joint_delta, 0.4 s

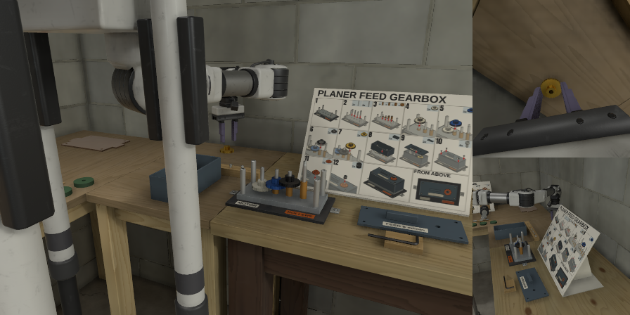R joints 27 87 -92 76 87 -88 -5, 835 123 58, -1 0 -100, -82 57 1, 37. Torso joints 639. Base. Camera -321 -452 399, 86 41 -31, 42 -91 -1

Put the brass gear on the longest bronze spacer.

R466497503452493503485500 B500500500
